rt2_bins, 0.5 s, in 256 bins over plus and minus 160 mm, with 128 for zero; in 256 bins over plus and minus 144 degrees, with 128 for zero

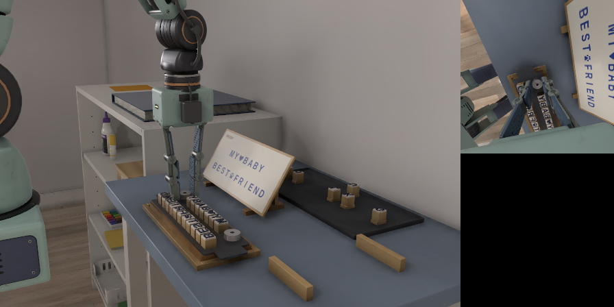R 360 93 45, 0 0 -100, 100 -2 0, 24. Base. Camera 59 -674 333, 44 86 -26, 89 -46 0

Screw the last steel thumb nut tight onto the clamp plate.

0 128 128 127 128 128 92 230 128 128 128
